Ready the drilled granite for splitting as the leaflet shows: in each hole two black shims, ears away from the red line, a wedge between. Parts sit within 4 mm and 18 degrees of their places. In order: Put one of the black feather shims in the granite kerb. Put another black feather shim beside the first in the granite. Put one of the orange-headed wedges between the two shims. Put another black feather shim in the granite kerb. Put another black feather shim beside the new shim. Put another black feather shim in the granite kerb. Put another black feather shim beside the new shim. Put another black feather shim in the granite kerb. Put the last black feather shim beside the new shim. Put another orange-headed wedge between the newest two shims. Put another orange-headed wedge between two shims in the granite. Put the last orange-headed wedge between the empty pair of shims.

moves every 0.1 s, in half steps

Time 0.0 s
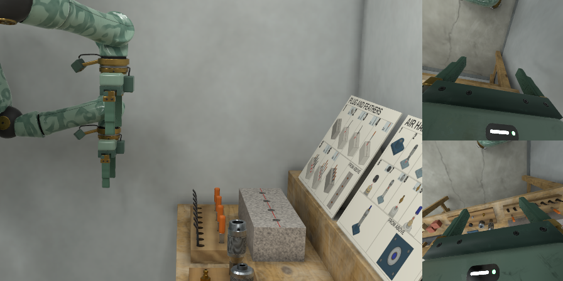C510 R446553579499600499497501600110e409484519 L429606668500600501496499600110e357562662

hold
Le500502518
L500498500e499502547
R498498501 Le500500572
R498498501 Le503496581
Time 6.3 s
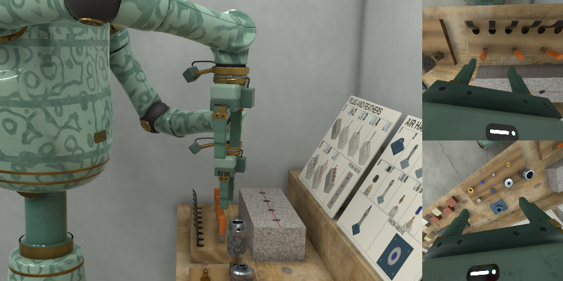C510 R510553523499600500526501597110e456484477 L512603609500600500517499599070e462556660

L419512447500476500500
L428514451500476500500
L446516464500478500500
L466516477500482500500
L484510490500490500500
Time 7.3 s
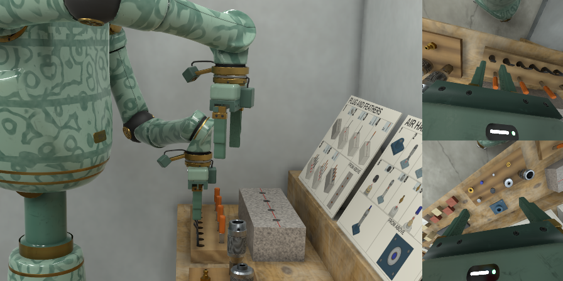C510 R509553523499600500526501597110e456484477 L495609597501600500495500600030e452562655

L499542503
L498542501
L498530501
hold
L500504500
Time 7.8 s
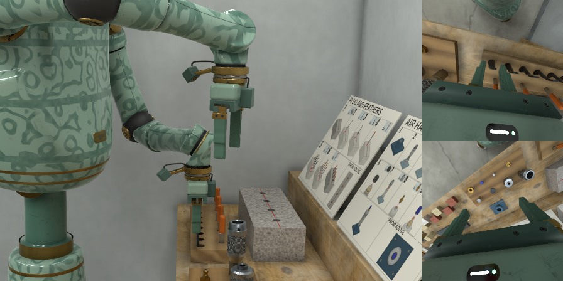C510 R509553523499600500526501597110e456484477 L495617598501600501495499600030e451562655

hold
hold
L500498500498500501470
hold
hold
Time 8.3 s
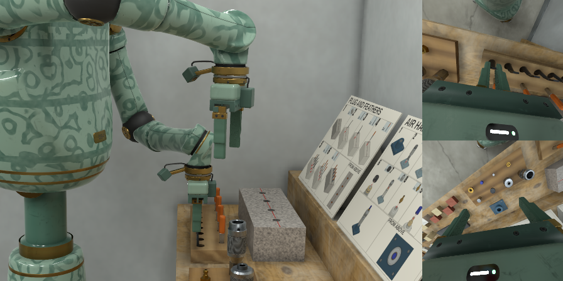C510 R509553523499600500526501597110e456484477 L495617597500600500496500600012e452562655

hold
L498496501
L498486501
L500472500
L500456500
L500442500500504500500
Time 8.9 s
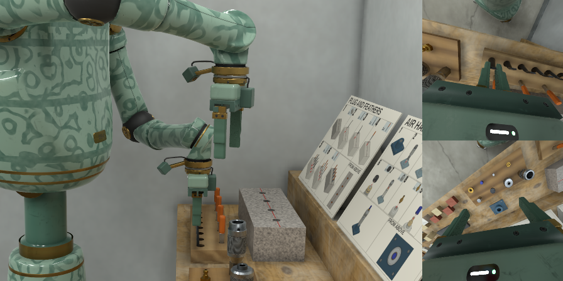C510 R509553523499600500526501597110e456484477 L495611598500600500496500600012e452562655

L504434503500520500500
L510434506500540500500
L519436511497564499500
L530440511497582499500e547476517
L543446514497594499500e547474514
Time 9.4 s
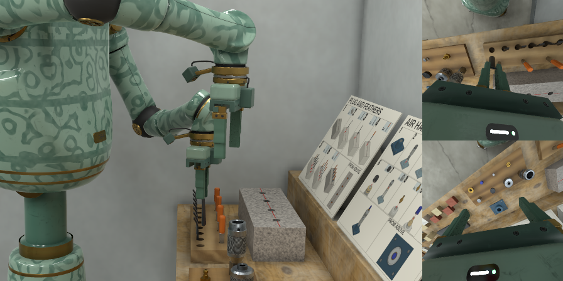C510 R509553523499600500526501597110e456484477 L499595599501600498538502593012e459558658

L552454514496598497500e546474511
L559462515496598496500e541476506
L564470517497598495500e535480498
L569476517496598493500e529482492
L571484516496598493500e528484488
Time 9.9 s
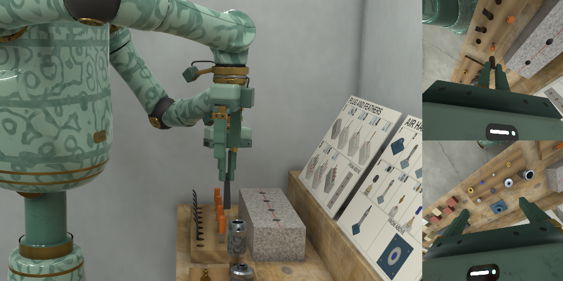C510 R509553523499600500526501597110e456484477 L513586603500600495593502537012e470552659

L572490513495598491500e526486485
L572496513495598491500e527486482
L573500512495598489500e526482480
L573504512496600488500e529480481
L571508511495600487500e529478483
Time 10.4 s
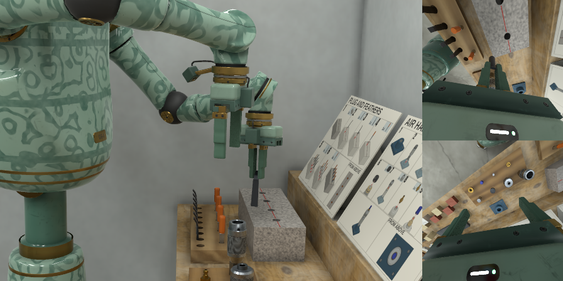C510 R509553523499600500526501597110e456484477 L534585607500600490582495444012e477547654

L568516510495598487500
L560520508495592487500
L548524507497584486500
L531524504498566487500
L514522502497548490500
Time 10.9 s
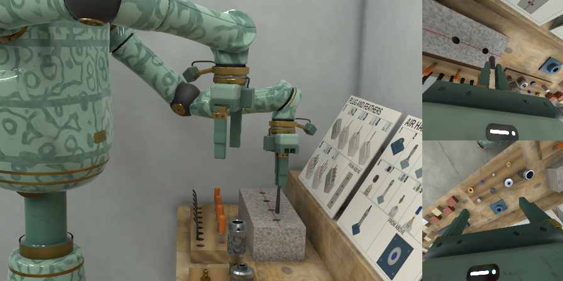C510 R510553523499600500526501597110e456484477 L548590609500599487518487403012e484541650

L504512500497526495500
L501504502499510498500
hold
hold
L497506513
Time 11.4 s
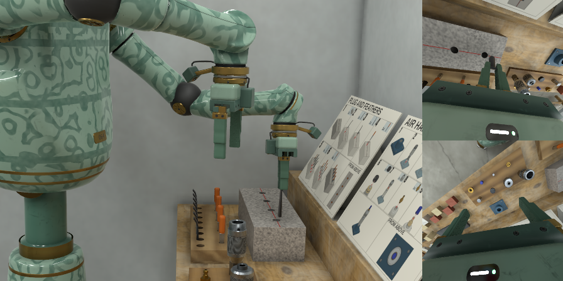C510 R509553523499600500526501597110e456484477 L549592609501599486506486401012e484541650

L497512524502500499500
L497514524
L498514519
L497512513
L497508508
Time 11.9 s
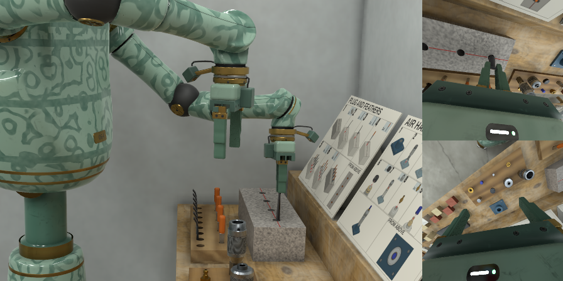C510 R509553523499600500526501597110e456484477 L548595614501599487506487401012e483542653

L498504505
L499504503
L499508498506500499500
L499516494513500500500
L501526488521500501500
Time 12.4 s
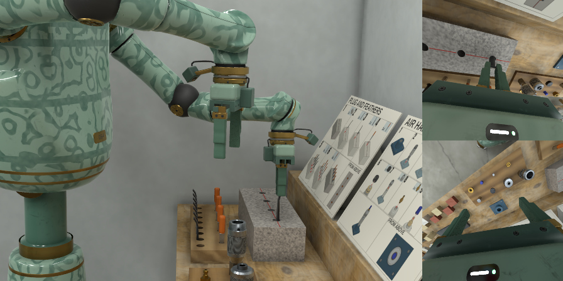C510 R509553523499600500526501597110e456484477 L548598614502600491506491401012e483542652

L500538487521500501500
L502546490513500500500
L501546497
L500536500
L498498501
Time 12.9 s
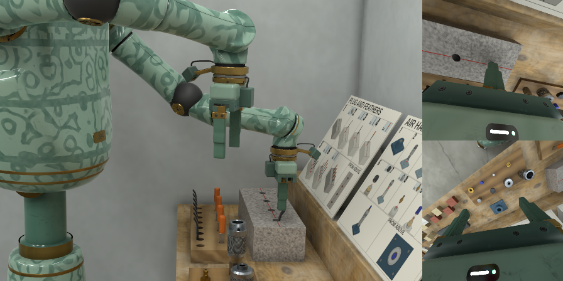C510 R509553523499600500526501597110e456484477 L549606612502600501506501400000e485541644

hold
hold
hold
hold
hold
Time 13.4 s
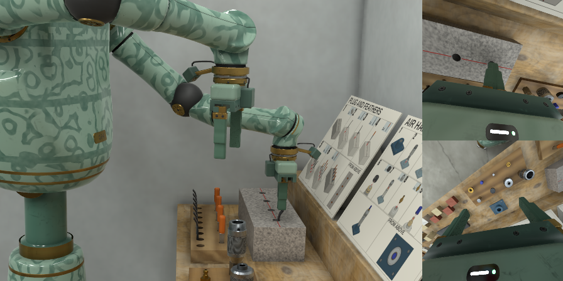C510 R509553523499600500526501597110e456484477 L549606612501600501506501400000e485541645

hold
L500500500500500500530
hold
hold
hold
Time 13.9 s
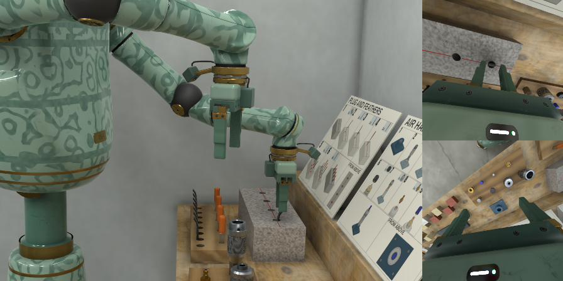C510 R509553523499600500526501597110e456484477 L549606612501600501506501400030e485541645

hold
hold
hold
L498480501
L489462501
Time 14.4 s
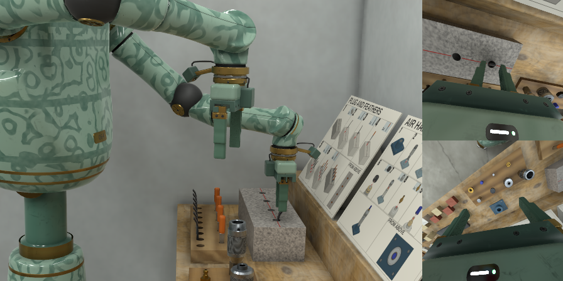C510 R509553523499600500526501597110e456484477 L549606612501600501506501400030e485541645

L459462498
L424474496
L402488496
L393500496
L390510495500502504500
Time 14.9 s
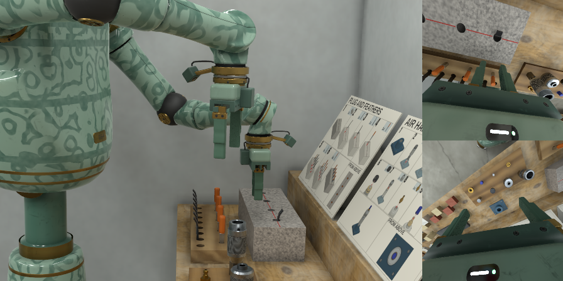C510 R509553523499600500526501597110e456484477 L533598611502600501506500400030e474550656

L392516494
L392520494e436530533
L393524496
L402528496
L415530496
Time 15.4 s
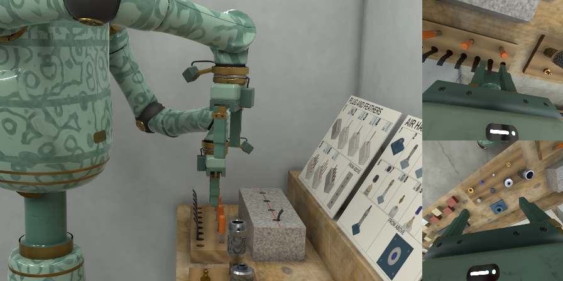C510 R509553523499600500526501597110e456484477 L506603609501600501505500400030e458557665

L440528497
L463524498
L484516499500502500500
L494506501
L498500501
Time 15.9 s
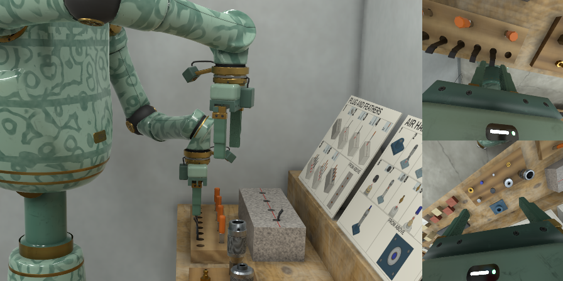C510 R509553523499600500526501597110e456484477 L495609609501600501505501400030e452558667

hold
L500502500
L500518500
L498536501e488506495
L498536501e487506496
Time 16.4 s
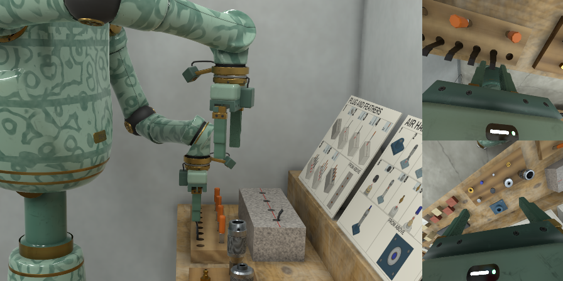C510 R509553523499600500526501597110e456484477 L495614609500600501505501400030e451559666

L500526500
L500514500
hold
hold
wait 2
L500498500500498500470
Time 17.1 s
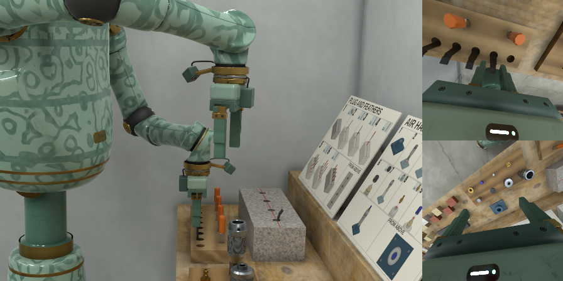C510 R509553523499600500526501597110e456484477 L495617609501600501505501400030e451559666

hold
hold
hold
L498496501
L498480501
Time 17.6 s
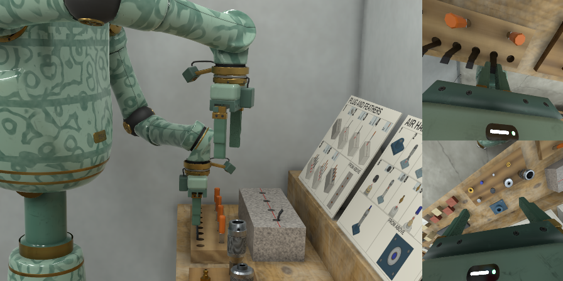C510 R509553523499600500526501597110e456484477 L495616609501600501505501400012e451559666

L500460500
L502434499
L506414499503500501500
L526410503505500502500
L549416504507500501500
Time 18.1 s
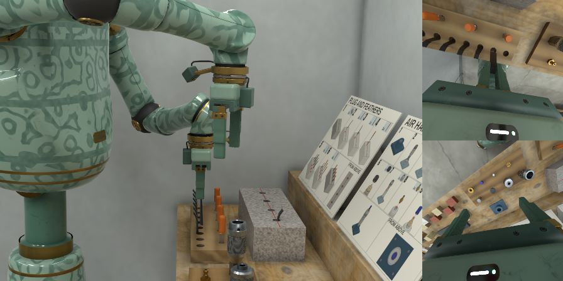C510 R509553523499600500526501597110e456484477 L498597609501600502505502400012e456557667

L573432508507500501500e584458493
L587450512507500501500e580454491
L597466514505498502500e566462480
L600478512504498500500e551474468
L600490512506500499500e544480458
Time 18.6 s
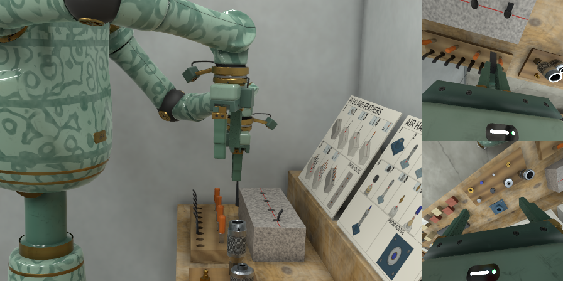C510 R509553523499600500526501597110e456484477 L522587612499600508506508401012e475547662

L600500512506500499500
L593510511505500497500
L580516511505500497500
L555520508505500497500
L536520504505500497500
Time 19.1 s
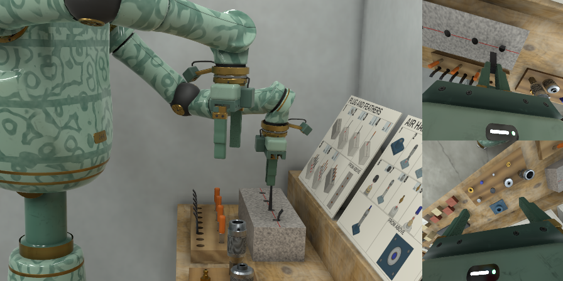C510 R510553523499600500526501597110e456484477 L541590615498599513507513401012e484541650

L516512501
hold
hold
hold
hold
hold
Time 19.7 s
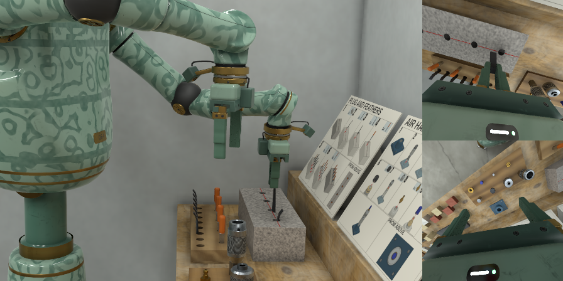C510 R509553523499600500526501597110e456484477 L543591615499599514507514401012e485541649

L500508487
L500514473499500498500
L500514473
L501512479
L501510488
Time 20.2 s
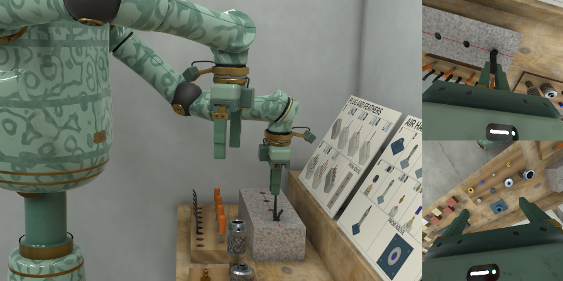C510 R509553523499600500526501597110e456484477 L544595610500599514507514401012e485541645

L499508494
L497506495
L498506496
L498508501494502501500
L499514507487502500500
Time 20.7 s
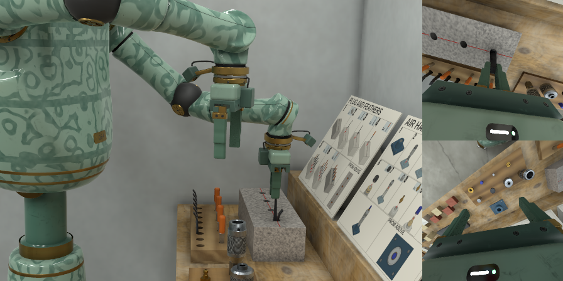C510 R509553523499600500526501597110e456484477 L544597610500599512506512401012e485541644

L497526513479500499500
L497536513479500497500
L497544508
L497546504496500500500
L498540501
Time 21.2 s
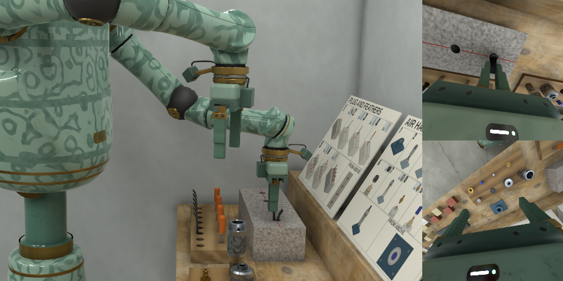C510 R509553523499600500526501597110e456484477 L543608612500600500506500400012e482544649

L498528501
L498514501
hold
hold
hold
L498500501500500500521
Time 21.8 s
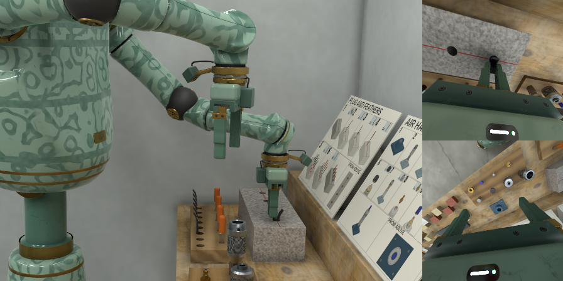C510 R509553523499600500526501597110e456484477 L543610612500600500506500400012e482544648

hold
hold
hold
L500488500
L500468500
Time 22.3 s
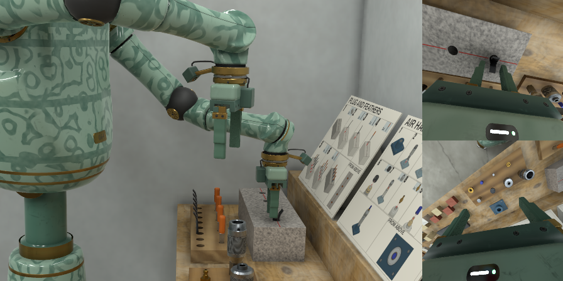C510 R509553523499600500526501597110e456484477 L543609612500600500506500400033e482544648

L482456496500494500500
L449456488500486500500
L417472482500478500500
L397490478501474502500e443542524
L395506479501470502500
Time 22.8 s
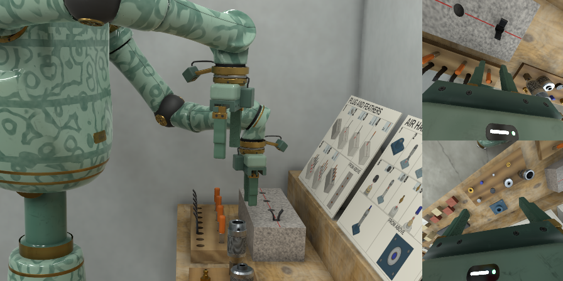C510 R509553523499600500526501597110e456484477 L526602608501600500522500402033e473550655

L403516477501468502500
L421522482501470502500
L446522487499476503500
L470516493499482503500
L487508497
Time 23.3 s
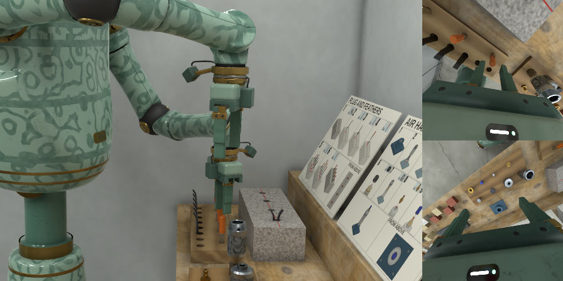C510 R509553523499600500526501597110e456484477 L511606604501600500543500410033e463556658

hold
hold
hold
L498526501
L498548501
L498548501
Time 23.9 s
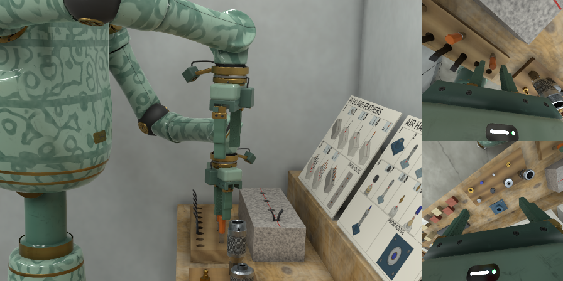C510 R509553523499600500526501597110e456484477 L511611604500600500543500410033e462557657

L500530500
L500514500
L498504501
hold
hold
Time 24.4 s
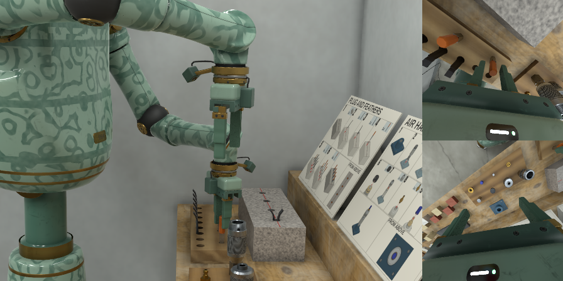C510 R509553523499600500526501597110e456484477 L511615604500600500543500410033e461557657

L500498500500500500467
hold
hold
hold
L500496500
L499482498
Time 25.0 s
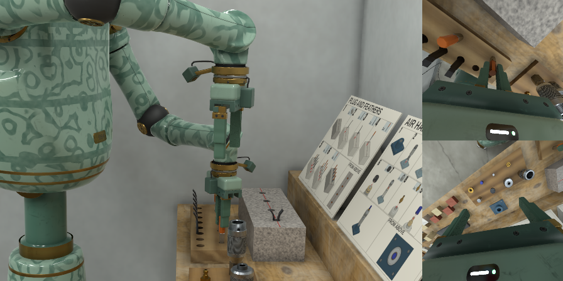C510 R509553523499600500526501597110e456484477 L511615604500600500543500410016e462557657

L500462500
L503438501
L511422504e516490501
L531420509e530484494
L553424511
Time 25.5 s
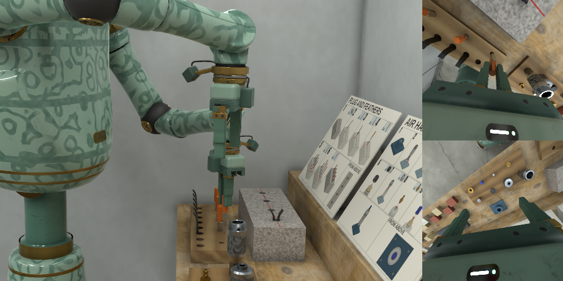C510 R509553523499600500526501597110e456484477 L513602604501600500543499410016e465555657

L571436516
L578442517500498500500
L581450517
L583454518
L581466517
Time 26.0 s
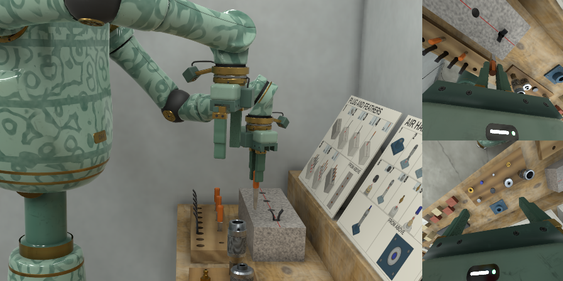C510 R510553523499600500526501597110e456484477 L532587609500600500544500410016e479545654

L571478516
L550494510
L530506507
L513510504
hold
